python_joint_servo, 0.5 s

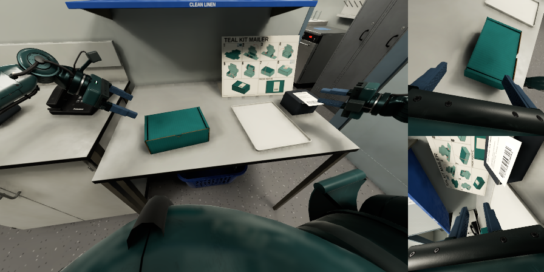R joints 118 110 -118 82 -24 48 1, 427 -597 147, 90 37 -23, -17 -19 -97, 30. L joints 86 41 -77 80 -64 66 -46, 568 105 149, 12 -70 -71, -99 -17 0, 110. Torso joints 306. Base. Head -17 46. Camera 106 -23 415, 66 -20 -72, -29 -96 0
right.servo_j([2.057, 1.911, -2.062, 1.425, -0.412, 0.841, 0.026])
right.gripper.move(0.030)
left.servo_j([1.505, 0.712, -1.352, 1.388, -1.110, 1.158, -0.809])
left.gripper.move(0.110)
torso.move(0.306)
base.move(0.000, 0.000, 0.000)
head.move(-0.291, 0.804)

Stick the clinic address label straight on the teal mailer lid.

right.servo_j([2.091, 1.839, -2.123, 1.146, -0.309, 0.968, 0.133])
head.move(-0.289, 0.802)
